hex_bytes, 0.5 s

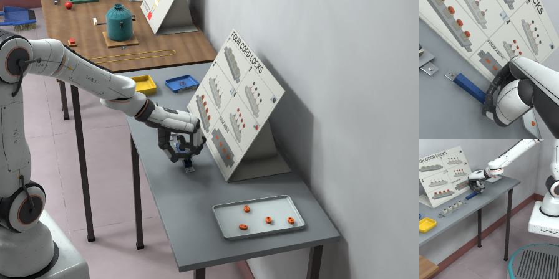R -46 1059 1518, 24 96 -15, 94 -19 27, 0, tips 24 58 154, 26 75 156, 9 62 93, -14 58 83, -30 58 75. Base. Camera 1077, 1 55 84, 100 -1 0

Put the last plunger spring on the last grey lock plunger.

7E481677A800800800FFF80080080080080080080281E7D27F38197E37F58177DC800800800
